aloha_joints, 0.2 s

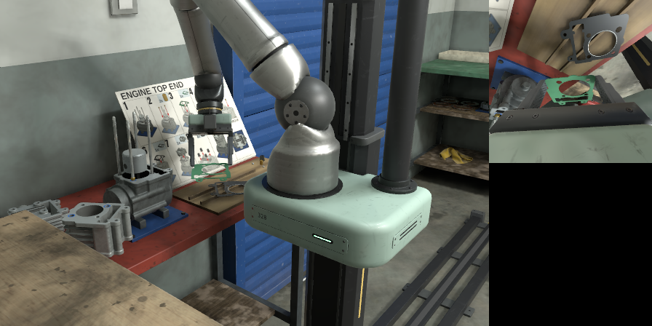R joints 73 40 -42 124 41 61 -10, -23 -326 844, 31 31 -90, -70 71 0, 86. Torso joints 501. Base. Camera 806 510 1273, -71 -62 -35, -65 76 -1
[1.278, 0.694, -0.738, 2.157, 0.710, 1.057, -0.176, 0.79, 0.501, 0.000, 0.000, 0.000]

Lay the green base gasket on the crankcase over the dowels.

[1.209, 0.648, -0.745, 2.144, 0.616, 1.080, -0.190, 0.77, 0.501, 0.000, 0.000, 0.000]
